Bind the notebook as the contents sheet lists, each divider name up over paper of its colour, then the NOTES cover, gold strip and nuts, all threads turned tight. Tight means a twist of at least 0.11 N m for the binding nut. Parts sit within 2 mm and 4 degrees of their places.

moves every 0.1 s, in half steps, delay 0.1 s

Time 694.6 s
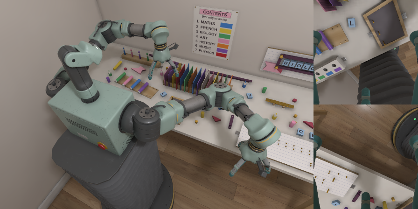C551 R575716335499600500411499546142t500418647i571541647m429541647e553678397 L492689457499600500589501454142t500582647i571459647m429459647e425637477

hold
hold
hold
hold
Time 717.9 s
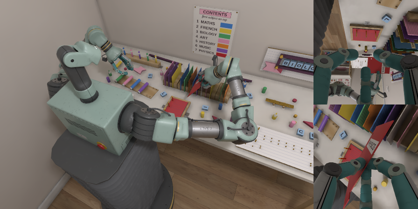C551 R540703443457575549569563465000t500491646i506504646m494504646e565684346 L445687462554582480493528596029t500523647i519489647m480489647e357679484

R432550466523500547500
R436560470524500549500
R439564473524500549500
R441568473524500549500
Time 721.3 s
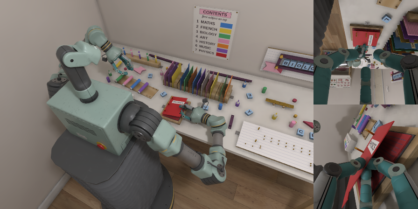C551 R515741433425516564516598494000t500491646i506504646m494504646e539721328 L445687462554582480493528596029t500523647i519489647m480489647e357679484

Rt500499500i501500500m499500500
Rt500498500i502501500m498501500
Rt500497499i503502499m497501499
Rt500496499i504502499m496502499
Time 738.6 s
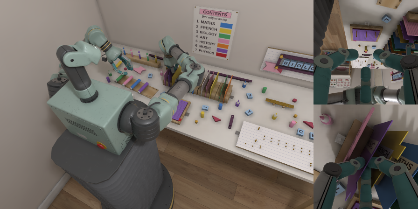C551 R506728502511597522589500454003t500490647i508505647m493505647e529671424 L444687462554582479493529596029t500523647i519489647m480489647e357679484

Rt500505498i497497498m505497498
Rt500509496i493496495m509495495
R500494497t500512495i490494493m513493493
R500472497i489493493
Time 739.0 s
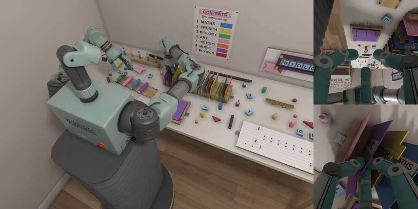C551 R506728502511597522589500454000t500491647i506504646m494504646e529671424 L444687462554582479493529596029t500523647i519489647m480489647e357679484

R500444497i490494493
R497408491
R495382486
R491366476
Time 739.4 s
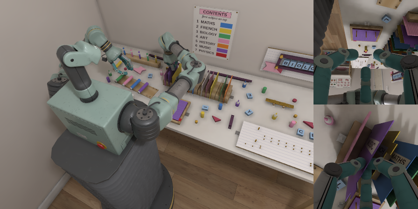C551 R506718501511597522589500454000t500492647i506505646m494505646e530664424 L444687462554582479493529596029t500523647i519489647m480489647e357679484

R487360466501500501500e511420495
R490378446504500510500
R496404426509500521500
R507448411515500533500
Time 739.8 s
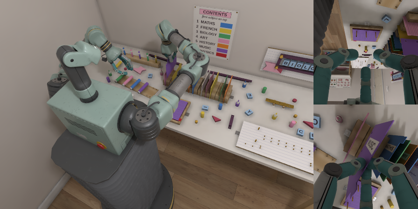C551 R504699495507597524589505455000t500492647i506505646m494505646e535654421 L444687462554582479493529596029t500523647i519489647m480489647e357679484

R513482400520500542500
R517508396523500544500
R519518394523500547500
R517522396523500547500
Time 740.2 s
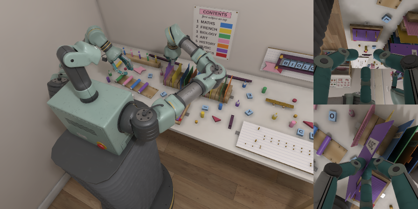C551 R505698480486593535585529457000t500492647i506505646m494505646e551664404 L444687462554582479493529596029t500523647i519489647m480489647e357679484

R516524394523500547500
R516524394523500547500e552614351
R517526396523500547500
R517528399524500549500
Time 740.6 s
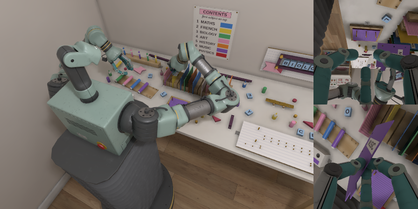C551 R507701465464581546575554462000t500492647i506505646m494505646e560681382 L444687462554582479493529596029t500523647i519489647m480489647e357679484

R518534403526498547500
R518542411524498546500
R519552421524500546500
R520560428523500547500
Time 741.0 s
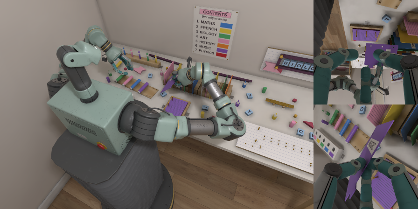C551 R509707452446563555559575471000t500492647i506505646m494505646e561695357 L445687462554582480493529596029t500523647i519489647m480489647e357679484

R519566433523500547500
R522568436523500547500
R522568436524500546500
R522568436524500546500
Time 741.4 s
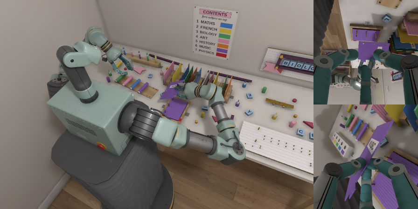C551 R512717442432541561538591482000t500492647i506505646m494505646e556704336 L445687462554582479493529596029t500523647i519489647m480489647e357679484

R519566438524502546500e433574423
R514566448520502539500e435570446
R511562459515502530500e443560469
R506556475
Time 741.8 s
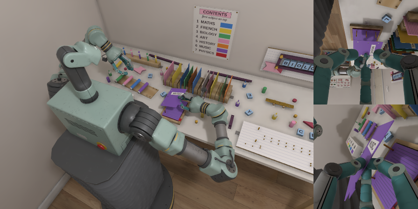C551 R514726434426519565518598492000t500492647i506505646m494505646e546714326 L445687462554582480493528596029t500523647i519489647m480489647e357679484

R502546487505500509500
R497530494
hold
hold
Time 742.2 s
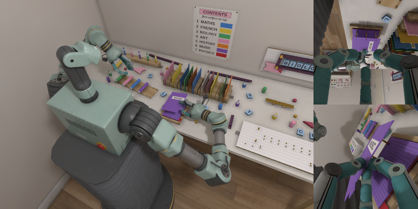C551 R515732432426514565514599494000t500492647i506505646m494505646e543717325 L445687462554582480493529596029t500523647i519489647m480489647e357679484

R499500499
hold
hold
R501502499497498497500
R501506499497496494500
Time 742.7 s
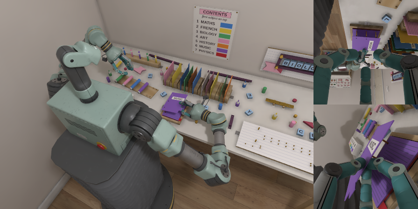C551 R515733432426514565514599494000t500492647i506505646m494505646e543717325 L445687462554582480493528596029t500523647i519489647m480489647e357679484

R501508499
R501510499
R499510499499498499500
R499512499
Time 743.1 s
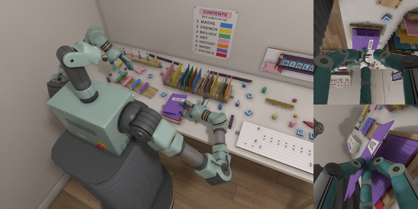C551 R515735432425517564516598493000t500492647i506505646m494505646e543717326 L445687462554582480493528596029t500523647i519489647m480489647e357679484

R497520500
R497528500499500499500
R496532498
R496532498499500496500
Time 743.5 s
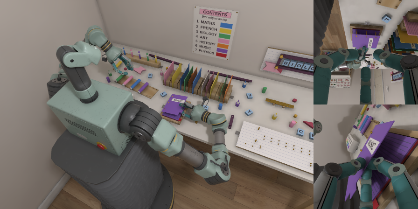C551 R515739432425517564517598493000t500492647i506505646m494505646e542718327 L445687462554582480493528596029t500523647i519489647m480489647e357679484

R497522497
hold
hold
hold
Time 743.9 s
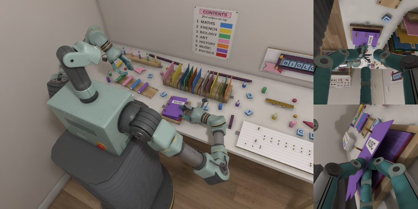C551 R515742432425519563518598492000t500492647i506505646m494505646e542719327 L445687462554582480493528596029t500523647i519489647m480489647e357679484

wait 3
R497496500
hold
hold
R497498500
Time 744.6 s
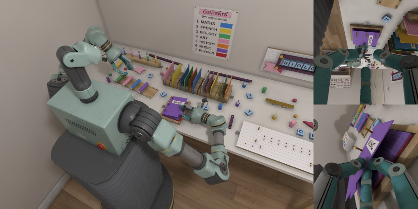C551 R515742432425519563518598492000t500492647i506505646m494505646e542719327 L445687462554582480493528596029t500523647i519489647m480489647e357679484

hold
hold
Rt500505498i495497497m506496497
Rt500501500i499500500m501500500
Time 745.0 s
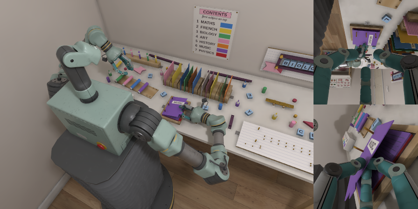C551 R515742432425519563518598492000t500491647i506505646m494505647e542719327 L445687462554582480493528596029t500523647i519489647m480489647e357679484

Rt500499500i501501500m499501500
Rt500497500i502501500m498501500
Rt500496499i503501499m497501499
Rt500494499i505502499m494502499
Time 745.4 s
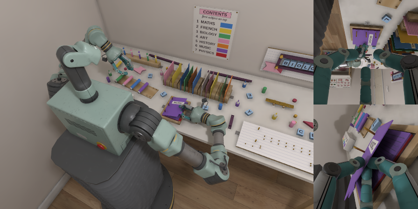C551 R515742433425519563518598492005t500488647i508506646m492506647e542719327 L445687462554582480493528596029t500523647i519489647m480489647e357679484

Rt500496500i505502500m494502500
Rt500498500
hold
Rm499500500
R506494495497500497500
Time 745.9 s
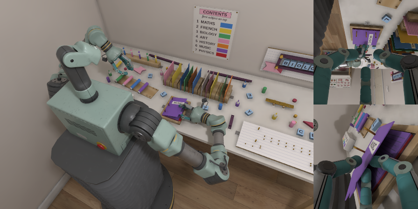C551 R515742432425519563518598492015t500484647i513508646m487508647e542719327 L445687462554582480493528596029t500523647i519489647m480489647e357679484

R522488488495500491500
R534470481492500483500
R542446477488500473500
R546424481484500466500
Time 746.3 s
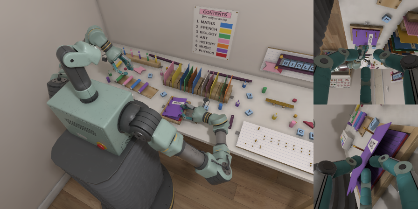C551 R519739430427526563525596489015t500484647i513508646m487508647e546714325 L445687462554582480493528596029t500523647i519489647m480489647e357679484

R553412492480500458500
R562412505479500454500
R573422516477500453500
R583432526477502453500
